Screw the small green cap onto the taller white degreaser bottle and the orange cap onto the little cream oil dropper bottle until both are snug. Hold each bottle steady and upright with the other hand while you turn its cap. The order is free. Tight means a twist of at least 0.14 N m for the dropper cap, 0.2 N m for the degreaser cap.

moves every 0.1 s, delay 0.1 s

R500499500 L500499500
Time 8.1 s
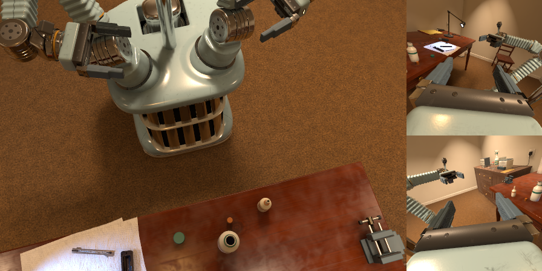C570 R459667360599507491491501400094e395669444 L526667380415507448448496585094e533667477

R502500498496500501500 L501501497
R505502495490500504500 L503503492500500499500
R510506488478500508500 L506509481501500498500
R516510480465500513500 L509514469501500498500
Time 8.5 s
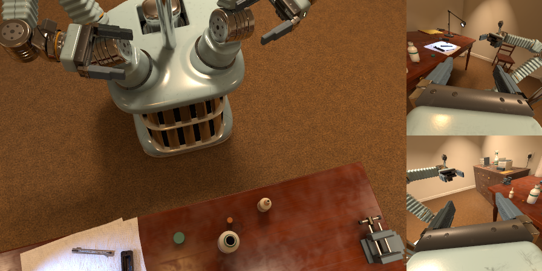C570 R461668358599510491491491401094e395669443 L527668378415508448448497585094e534667476

R521513473455499517500 L512520459502499497500
R523515471450497521500 L514522454502499496500
R524516470448494523500 L514523452502499496500
R524515469447491525500 L514524450502499496497
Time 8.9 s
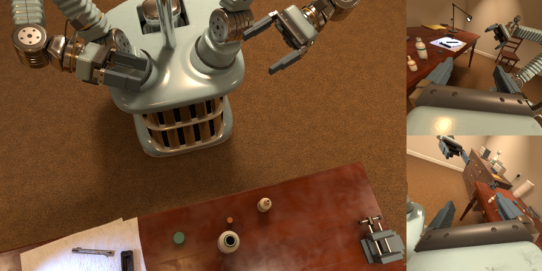C570 R469674348595526482504433426094e394666436 L532677361415513448447497585094e542663464

R524515470449488526500 L514524451502499496500
R523515470450486527500 L514524452501499496496
R523515470452484528500 L515523452501499496500
R523515470453482529496 L515523452502499496494
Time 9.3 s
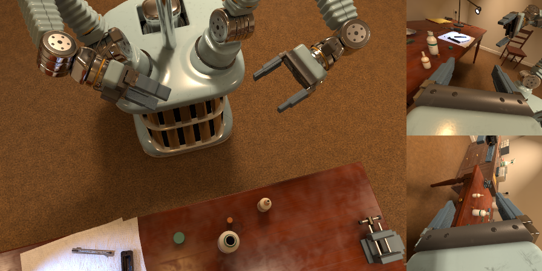C570 R479681335586544474543410490094e395663424 L538687341417519448447498585087e552661445

R523515470456479530500 L514523452502498496500
R522514470457477532495 L514523452501498496492
R522514470459475533500 L514523452501499496500
R522514471461472534492 L515523451502499496493
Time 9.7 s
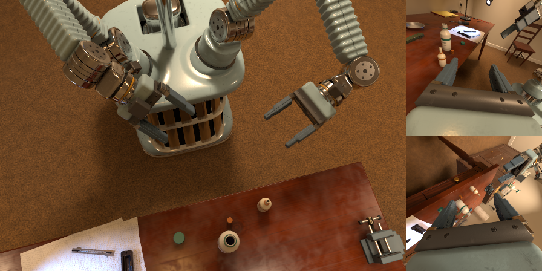C570 R490688321571562465567457560085e400660405 L545699319418525448446499584073e562666421

R523515471464470534500 L515523451502499496500
R522514471466469535491 L514523451502499496496
R522514471468468535500 L508522455501499496500
R521514471471466536491 L499520462501498497500
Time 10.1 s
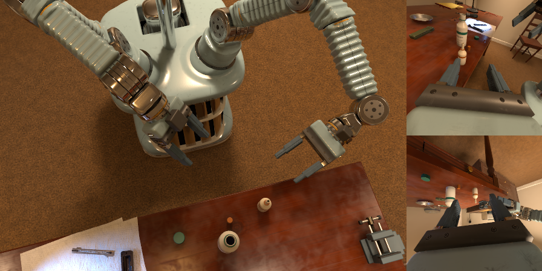C570 R498694310556573460543516589068e406661391 L550708301420531449446499584062e566672406

R521514471474464537500 L492515473501498497500
R521513470476463538492 L489510483
R521513471479462538500 L491504493
R521513471481461539492 L496500498
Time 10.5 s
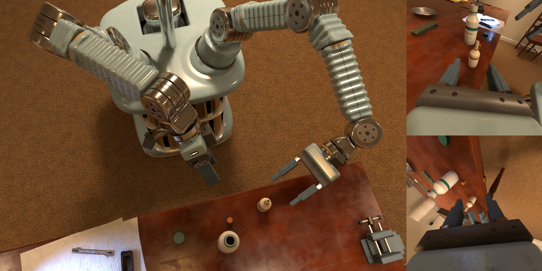C570 R507700298536582456478553582051e420665373 L547714291422534448445500583062e567677396

R520514471484460539500
R519514472488459539497
R515517475491460538500
R509520479494462535500
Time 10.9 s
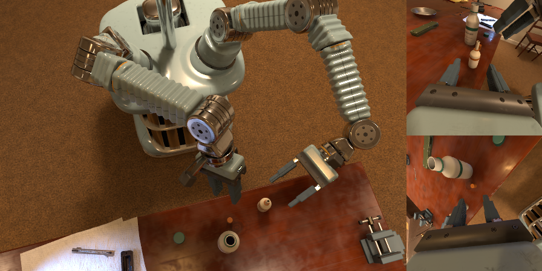C570 R516707285512588454410529533040e446678357 L547714290422534447444500583062e566678396

R502518484497470528500
R499513490499479520500 L498498501
R499506496499488511500
R499501499
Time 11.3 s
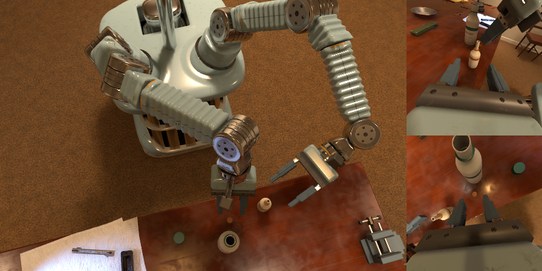C570 R517713280500589454400500501040e456684354 L547714290422534447444500583062e566677396

hold
hold
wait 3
R498498502
R498497502 L498497501
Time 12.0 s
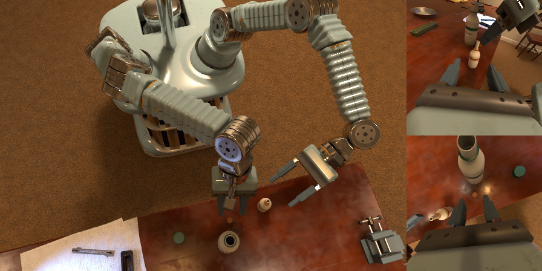C570 R517714280500589454400500500040e456684354 L547714290422534448444500583062e566677396

hold
hold
hold
R498503498 L496500498
R498509495500500500494 L492502496500500499494
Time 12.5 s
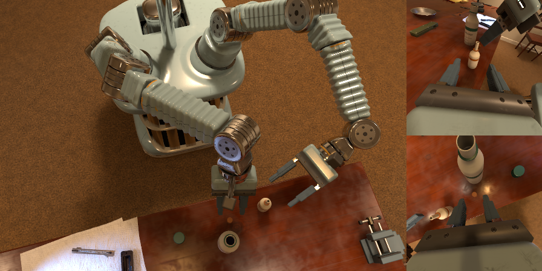C570 R517713280500589454400500500040e455684354 L546714290422534448444500583062e566677396

R498517491 L485505491
R499521489500500500496 L481507488500500500493
R499519489 L478509486500501500496
R499513492 L479508487500500500495
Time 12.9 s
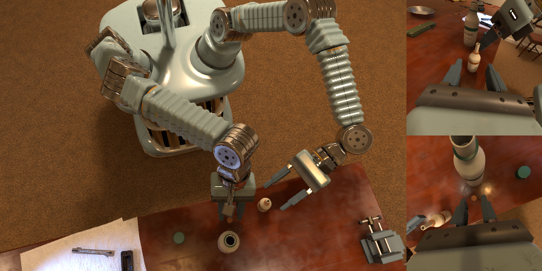C570 R516721276500589454400500500032e455686351 L541717286422534448444500583052e565679392

R499505497 L483506490
L489503493
hold
L497499499
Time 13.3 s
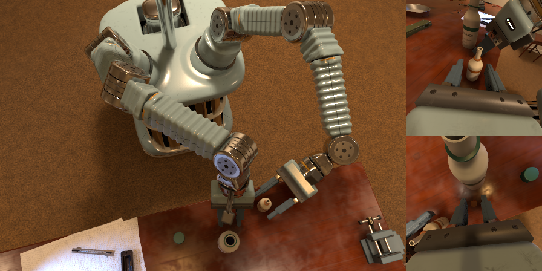C570 R516723275500589454400500500032e455687351 L535720282422534448445500583050e563680389

hold
R499498501500500500493 L499498501500500500493
hold
R499499501500500500495
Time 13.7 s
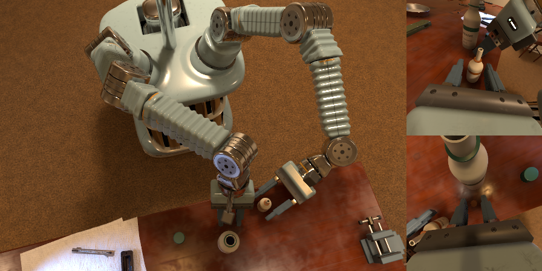C570 R516723275500589454400500500028e455687351 L534720282422534448444500583043e563680389

hold
R499498500500500500493 L499499501500500499493
hold
R499498501499500499494 L499498500500500500493
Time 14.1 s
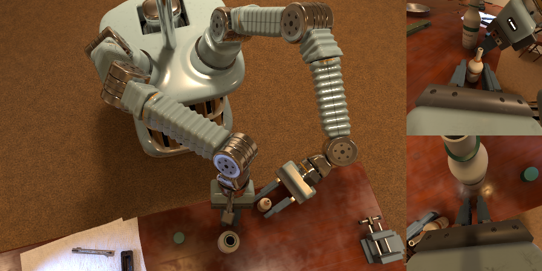C570 R516723275499589454400500500016e455687350 L535720282422535448444500583036e563680389

hold
R499499501500500500495 L499498501500500500493
hold
hold
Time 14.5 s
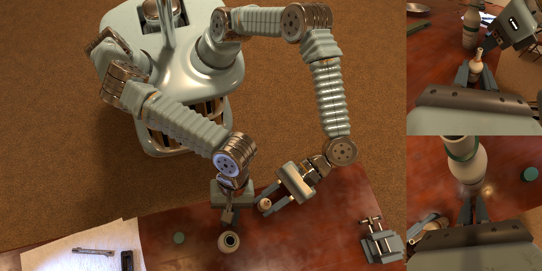C570 R516723275500588453400500500013e454687351 L535720282422535448444500583028e563680389

hold
L499498500500500500493
L499498500500500500504
hold
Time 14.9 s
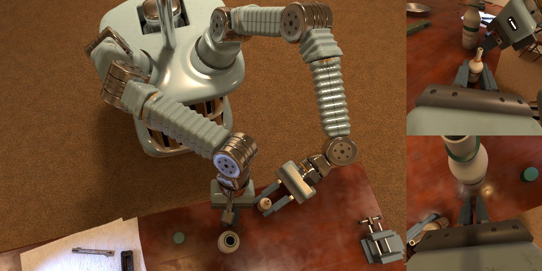C570 R516723275500589453400500500013e454687351 L535720282422535448444500583028e563680389

hold
hold
hold
R499494502 L499499501
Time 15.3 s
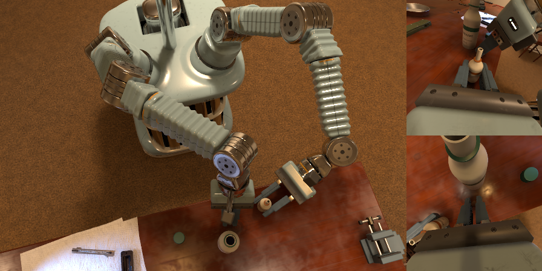C570 R516723275500589453400500500013e454687351 L535720282422535448444500583028e563680389

R498487504 L499498502
R493478511500499500500 L495496505
R486473518500497500500 L489493510
R477471525500496500500 L479487518
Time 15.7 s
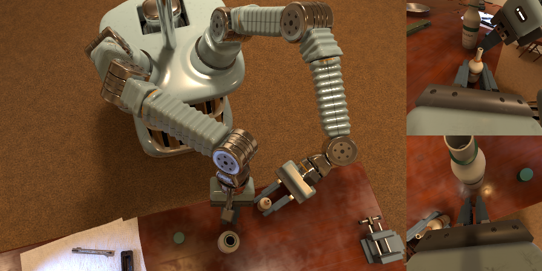C570 R515718277500589453400500499013e452683353 L534720283422535448444500583028e563678391

R470473531500496500500 L471483526
R467474534500496500500 L465485533
R467474535501496499500e458477521 L460490537
R467474534501496500500 L459495539
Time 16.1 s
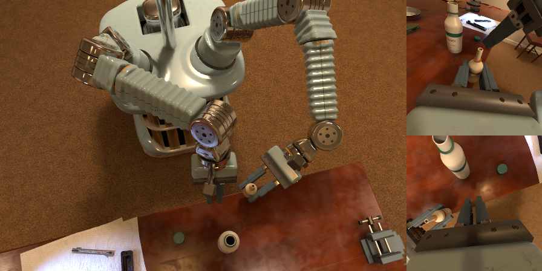C570 R505709288503588453400500494013e439674360 L524715292422534448444500583028e560672400

R467475534501496500500 L458497539500501499500
R468474534501496500500 L459499539
R467474534501497500500 L458500539
R467474534500496500500 L461501537
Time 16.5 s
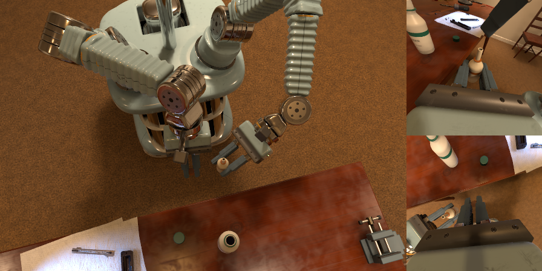C570 R492699302506588454401500488013e423666371 L507714308422535448444500583028e557665413

R469475533500496500500 L465501533
R474480531500497500500 L474501524
R481486527501498500500 L483500516
R489493521 L493500507
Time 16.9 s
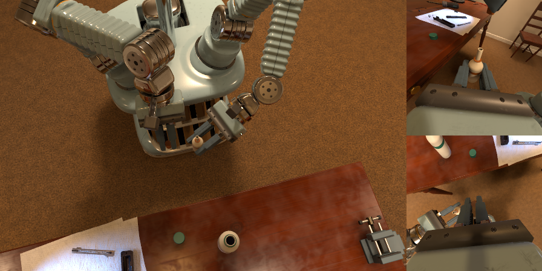C570 R480690315508588454401500483013e412661385 L493715321422535448444501583028e554662423

R495496516500499500500 L497499503
R503499510 L500499501499500500500
R511500507 L500498501
R523503506
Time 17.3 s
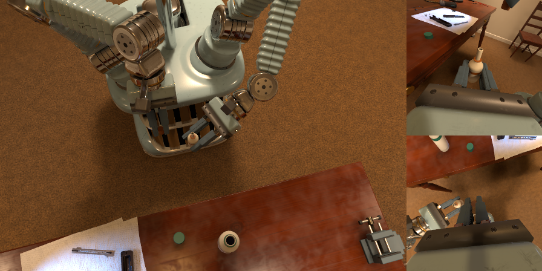C570 R477688321509588454402501482013e409660391 L491715322422535448445501583028e554662424

R531506508
R532510508
R526512508
R518512505
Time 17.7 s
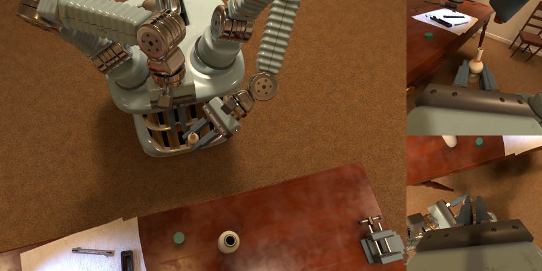C570 R488691324509588454402500482013e414661385 L491715322422535448445501583028e554662424

R511509503
R505505502
hold
hold
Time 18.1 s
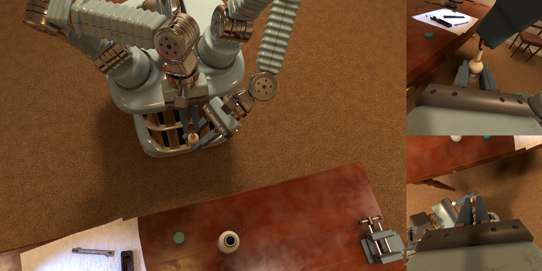C570 R494695325509588454402500482013e417661383 L491715322422535448445501583028e554662424

hold
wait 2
R500499501
hold
hold
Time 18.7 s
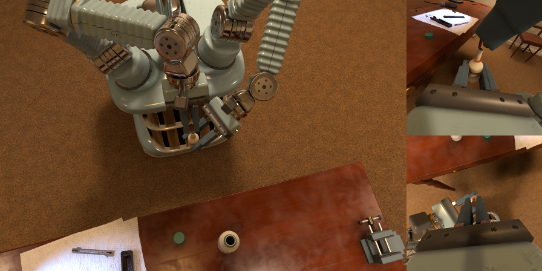C570 R494695326509588454402501482013e417661383 L491715322422535448445501583028e554662424

R500498500
hold
hold
R500499500
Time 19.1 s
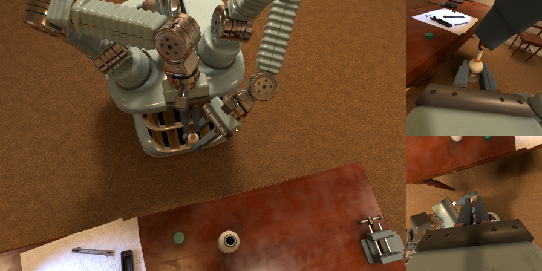C570 R494695325509588454402501482013e417661383 L491715322422535448445501583028e554662424

R500500499
R501501497
R501501497
R501501498
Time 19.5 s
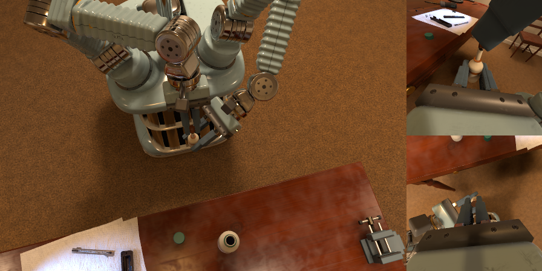C570 R494696324509588454402500482013e417661382 L491715322422535448445501583028e554662424

R500502499
R499502500
R499502500
hold
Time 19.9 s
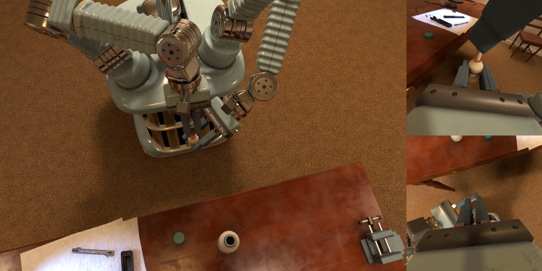C570 R494697324509588454402501482013e417661382 L491715322422535448445501583028e554662424

R500501501
R500502501
R499504501
R499504501
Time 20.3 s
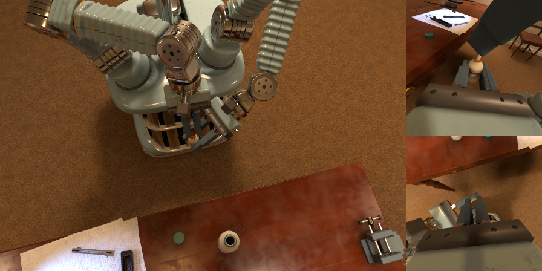C570 R495699324509588454402500482013e417661382 L491715322422535448445501583028e554662424

R499504501
R500504500
R500505500
R500505501
